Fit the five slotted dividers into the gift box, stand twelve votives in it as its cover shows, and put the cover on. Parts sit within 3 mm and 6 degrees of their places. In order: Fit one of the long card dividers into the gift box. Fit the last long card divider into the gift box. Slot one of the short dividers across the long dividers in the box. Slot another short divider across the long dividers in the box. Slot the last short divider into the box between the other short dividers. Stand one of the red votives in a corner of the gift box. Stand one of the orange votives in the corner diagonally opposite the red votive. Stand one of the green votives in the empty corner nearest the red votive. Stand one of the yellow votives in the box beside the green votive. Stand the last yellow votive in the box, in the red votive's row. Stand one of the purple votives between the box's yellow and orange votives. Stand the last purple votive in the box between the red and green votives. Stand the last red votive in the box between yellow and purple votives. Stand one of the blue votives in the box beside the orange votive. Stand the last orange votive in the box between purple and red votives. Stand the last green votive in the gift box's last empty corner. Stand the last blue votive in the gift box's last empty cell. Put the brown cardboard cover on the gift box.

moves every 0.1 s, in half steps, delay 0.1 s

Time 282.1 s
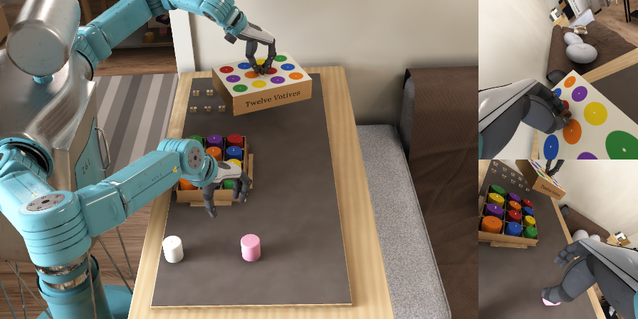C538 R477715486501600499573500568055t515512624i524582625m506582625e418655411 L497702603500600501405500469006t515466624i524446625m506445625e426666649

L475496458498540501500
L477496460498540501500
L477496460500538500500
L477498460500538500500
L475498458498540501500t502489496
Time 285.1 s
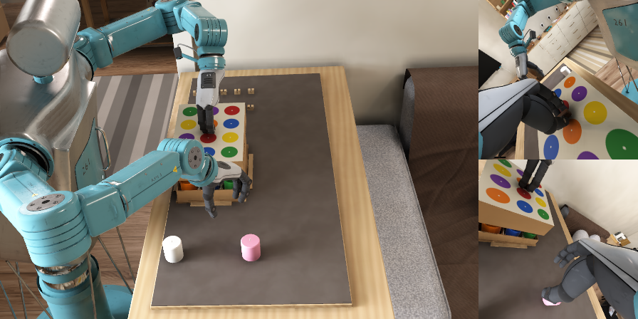C538 R477715486501600499573500568055t515512624i524582625m506582625e418655411 L465707547499600500502500600006t516466624i524445626m506445625e441674635

L495512497498500494500
L491526495494500489500
L489530493498500491500e493506511
L492524494502500493500
hold
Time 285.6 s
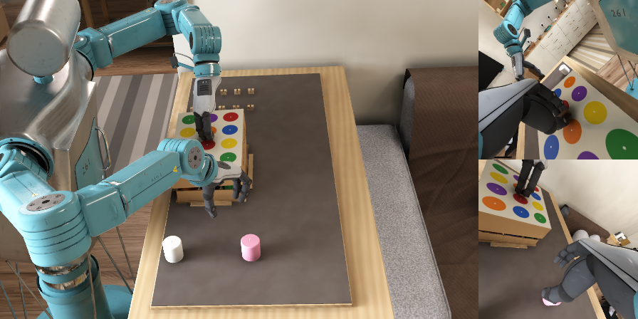C538 R477715486501600499573500568055t515512624i524582625m506582625e418655411 L464713545506600499502501600005t516466624i524445626m506445625e440675636

L499504498
hold
hold
L498506501
L498514501
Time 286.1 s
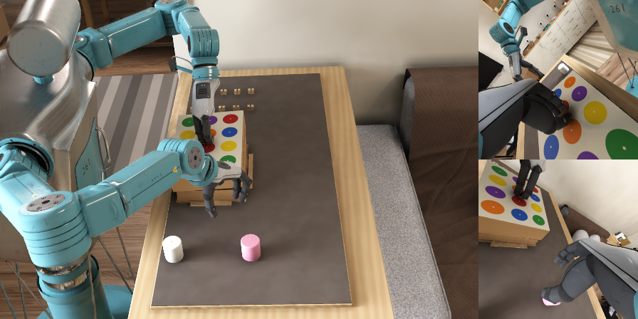C538 R476715486501600499573500568055t515512624i524582625m506582625e418655411 L463714545506600499502501600005t516466624i524445626m506445625e440676636

L503514503
L507508505499500498500
L504510505
L503514503
L503514503497500505500
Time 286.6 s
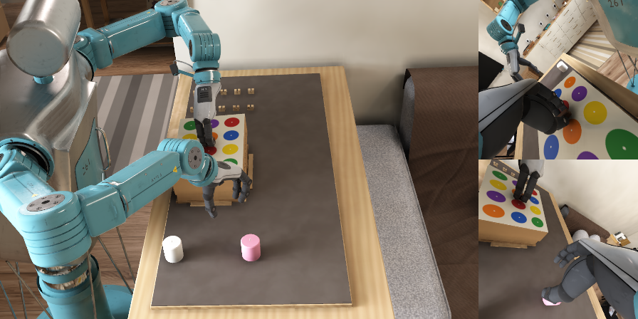C538 R476715486501600499573500568055t515512624i524582625m506582625e418655411 L464717546507600499502501600005t516466624i524445626m506445625e440678637

L505510503494500508500
L504506505494500505500
hold
L500498500
hold
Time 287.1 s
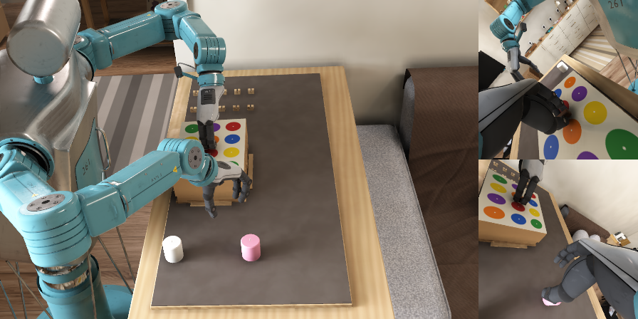C538 R476715486501600499573500568055t515512624i524582625m506582625e418655411 L465719547503600495502505600005t516466624i524445626m506445625e439680638

hold
hold
L501510502497500503500
L503520503495500504500
L503526503
L501520502498500501500
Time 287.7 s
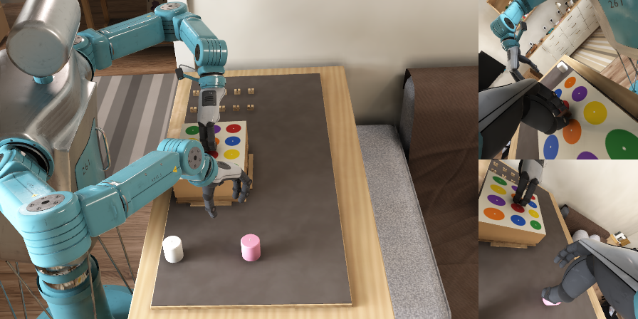C538 R477715486501600499573500568055t515512624i524582625m506582625e418655411 L465722547501600493502507600005t516466624i524445626m506445625e438682639

L499512498
hold
hold
hold
L500502500t501495499i499503499m500502499
Lt501500500i500501500m500501500
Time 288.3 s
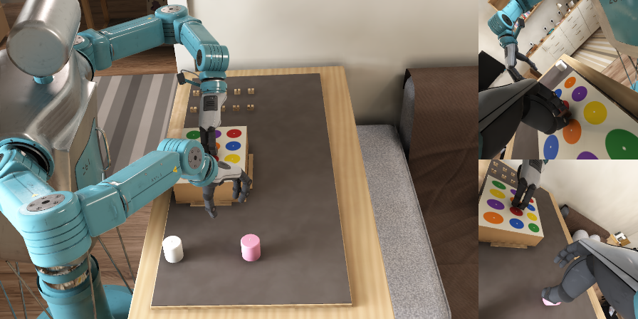C538 R477715486501600499573500568055t515512624i524582625m506582625e418655411 L465724547501600493502507600006t516466624i524445626m506445625e438683639

Lt500501500i500499500m500499500
L500496500t500501500i500498500m500498500
L500480500t500502500i500497500m500497500
L500460503t500502500i500497500m500497500
L499450508t500508500i500489500m500490500e498472501
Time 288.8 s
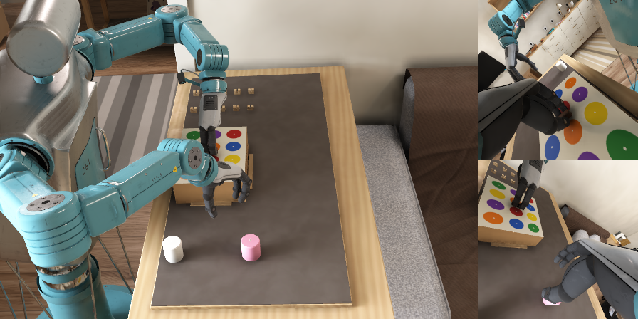C538 R477715486501600499573500568055t515512624i524582625m506582625e418655411 L465722547501600493502507600011t516469624i524443626m507442625e438682639

L501450520t500509500i500487500m500488500
L503450544t499506500
L504452570
L502458587
L502464592i499500500
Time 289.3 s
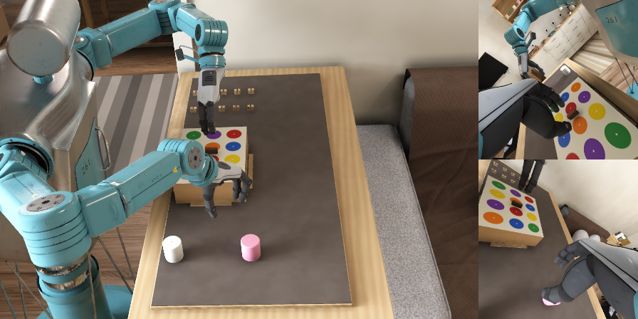C538 R477715486501600499573500568055t515512624i524582625m506582625e418655411 L465708558501600492502507600032t515477624i524429626m507430625e431677647

L503470594e448492544
L503476594501500502500e448490538
L503486594
L502498587
L502516561
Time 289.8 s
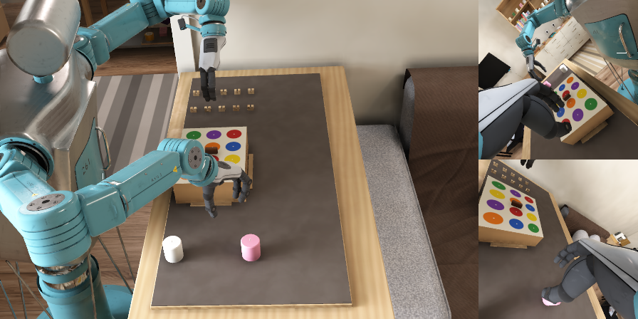C538 R476715486501600499573500568055t515512624i524582625m506582625e418655411 L466702583501600493502507600032t515477624i523430626m507430625e417677656

L503526531
L502522512
hold
hold
hold
